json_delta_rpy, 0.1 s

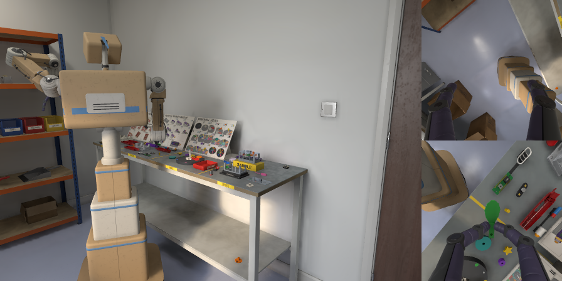R 332 -284 110, 22 0 -98, 92 -34 21, 5, tips 0 -11 145, 0 11 146. L 335 352 379, 0 0 -100, 0 -100 0, 126, tips 0 75 146, 0 -74 147. Base. Camera -1648 -141 501, 95 -26 -19, -27 -96 -1

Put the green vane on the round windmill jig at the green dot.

{"right": {"position": {"x": 1.2, "y": 1.3, "z": 0.0}, "rotation": {"roll": -0.1, "pitch": 0.1, "yaw": 0.0}, "grip": 0.00}, "left": {"position": {"x": 1.6, "y": 1.7, "z": -0.9}, "rotation": {"roll": -0.1, "pitch": 0.1, "yaw": 0.0}}, "base": {"forward": -5.5, "left": -4.2, "turn_left": 0.0}}
